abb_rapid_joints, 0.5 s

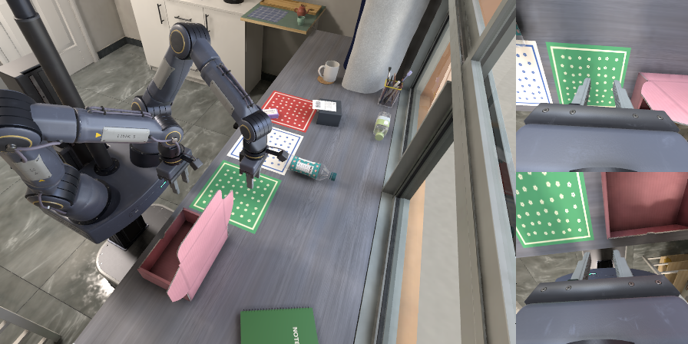R joints -27 28 21 111 -27 61 62, 324 11 177, 0 -1 -100, 4 -100 1, 40. L joints -16 35 -5 84 -18 66 23, 516 144 174, 0 0 -100, 4 -100 0, 40. Torso joints 476. Base. Camera 781 -393 891, -28 60 -75, 89 46 4
T_ROB_R: MoveAbsJ [-27.3,28.4,21.0,110.5,-27.1,61.3,62.2], vmax, fine, tool0;
T_ROB_R: g_MoveTo 40.4;
T_ROB_L: MoveAbsJ [-16.4,35.3,-5.1,84.4,-18.1,65.8,22.6], vmax, fine, tool0;
T_ROB_L: g_MoveTo 40.4;
Set_torso [476.1];
Set_base [0.0,0.0,0.0];

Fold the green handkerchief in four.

T_ROB_R: MoveAbsJ [-39.4,47.1,18.7,98.3,-30.5,57.6,72.7], vmax, fine, tool0;
T_ROB_L: MoveAbsJ [-10.3,41.1,-6.4,83.5,-18.5,58.4,18.8], vmax, fine, tool0;
